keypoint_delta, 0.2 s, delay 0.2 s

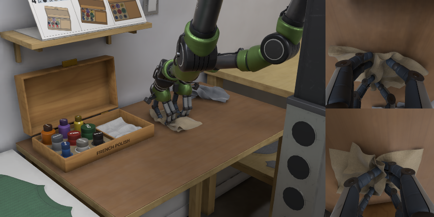R 77 689 1573, -6 99 -12, 66 -5 -75, 0, tips 0 -5 142, 12 8 145, -12 8 145. L 14 689 1529, 14 99 6, -65 4 76, 29, tips 0 23 145, 12 -23 147, -12 -23 146. Base. Camera 1527, 0 39 92, 100 -1 0

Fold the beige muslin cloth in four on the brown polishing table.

R500501501t500505497i500492497m500494497 L496506503523499474485501518t500472488i500522492m500522492 B500500500
